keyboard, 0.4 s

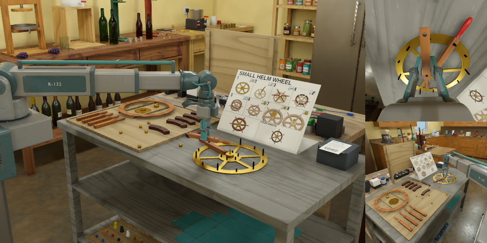R 89 620 1576, -1 100 1, 49 0 87, 17. Camera 703, 0 33 94, 100 0 0

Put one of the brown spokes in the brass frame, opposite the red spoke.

> d82 s60 e14 x8
